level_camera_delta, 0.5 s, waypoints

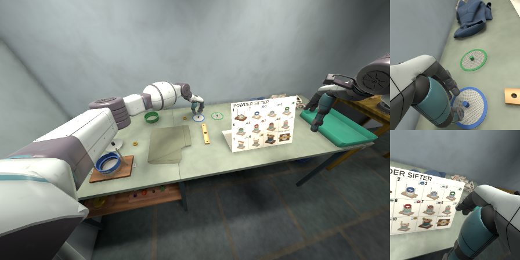R 475 331 414, 0 100 0, 42 0 91, 119, tips 21 -14 152, 30 130 154, 6 130 155. L 20 616 825, 0 100 1, -77 1 -63, 27, tips 21 -34 153, 30 -81 155, 6 -82 155. Base. Head 25 45. Camera 671, 0 70 71, 100 0 0

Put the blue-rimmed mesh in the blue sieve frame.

R500500500t500500500 L504530496500500500500t500500500i500501500m500501500 B500500500
